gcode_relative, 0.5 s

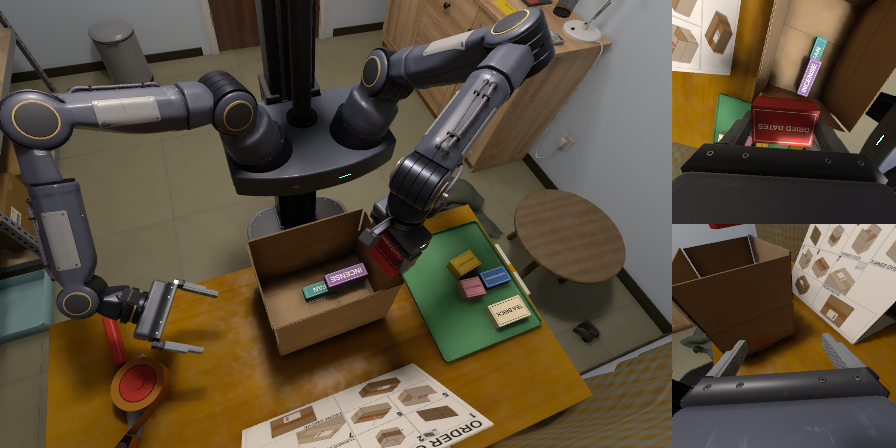R 457 -360 155, 37 83 -42, 92 -40 0, 108. L 477 33 281, 0 0 -100, -97 -26 0, 83. Base. Camera 741 -224 918, -47 23 -85, 34 94 7

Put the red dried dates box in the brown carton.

T2 G91 G1 X-29.4 Y-112.3 Z4.1 A0.0 B0.1 C-7.1 S80.1
